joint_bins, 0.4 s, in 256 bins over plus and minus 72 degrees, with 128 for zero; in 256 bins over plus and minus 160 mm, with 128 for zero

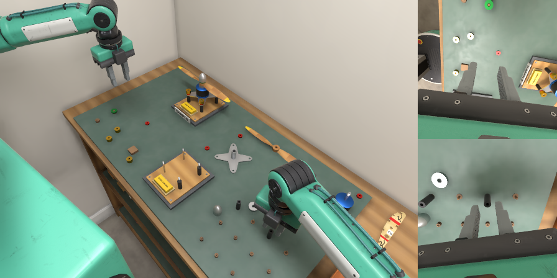R joints 70 56 -82 122 76 -88 66, 473 -244 75, 0 0 -100, -1 -100 0, 26. L joints 87 65 -79 109 91 -98 -56, 540 366 217, 0 0 -100, 99 -17 0, 35. Torso joints 678. Base. Camera 109 -305 769, 54 40 -74, 61 -79 1

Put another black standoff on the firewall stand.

124 127 126 126 124 131 127 61 128 128 128 128 128 128 128 81 128 128 128 128
